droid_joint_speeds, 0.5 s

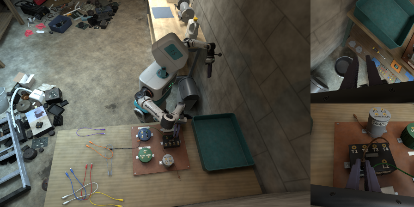R joints 110 18 -124 123 -101 100 -17, 403 -228 88, 33 -62 -71, -88 -48 1, 11. L joints 100 104 -67 124 -64 84 30, 354 365 273, 44 -36 -82, -1 -92 40, 20. Torso joints 376. Base. Camera 494 -768 1411, -27 44 -86, 80 59 6

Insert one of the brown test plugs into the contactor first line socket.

[-0.01, 0.02, 0.00, 0.00, 0.00, -0.02, -0.02, 0.80, 0.00, 0.00, 0.00, 0.00, 0.00, 0.00, 0.00, 0.84, 0.000, 0.000, 0.000, 0.000]
